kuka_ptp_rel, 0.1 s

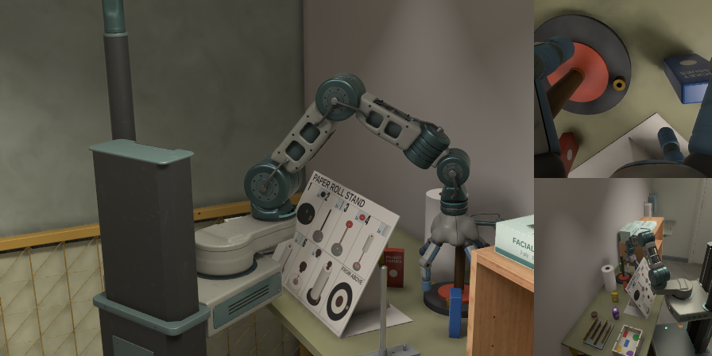R joints 8 64 31 97 -5 50 141, 379 -420 100, 7 -2 -100, -88 47 -7, 132, tips 0 -75 157, 124 0 138, 0 76 158, -124 0 138. Torso joints 589. Base. Camera -1121 -1092 808, 75 60 -28, 62 -78 -3

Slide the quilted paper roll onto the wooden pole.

PTP_REL {A1 -0.86, A2 -0.21, A3 -3.15, A4 -0.07, A5 2.36, A6 1.48, A7 -1.43}
GRIP(117.3)
SET_thumb({thumb_x 0.0, thumb_y 9.2, thumb_z 0.5})
SET_index({index_x -1.0, index_y 0.0, index_z 1.7})
SET_middle({middle_x 0.0, middle_y -16.0, middle_z 0.6})
SET_ring({ring_x 0.9, ring_y 0.0, ring_z 1.7})
